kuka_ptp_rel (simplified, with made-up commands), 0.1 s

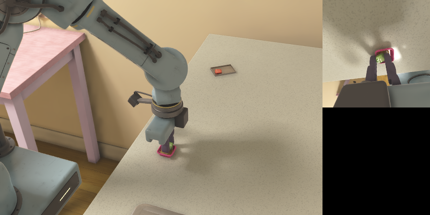R joints -19 25 18 114 -24 49 31, 434 242 21, 1 0 -100, 0 -100 0, 17. Torso joints 473. Base. Camera 719 -412 634, -34 74 -59, 92 38 -5

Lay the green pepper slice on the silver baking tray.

PTP_REL {A1 0.14, A2 -0.57, A3 0.15, A4 -0.31, A5 0.04, A6 0.99, A7 -0.57}
GRIP(16.9)
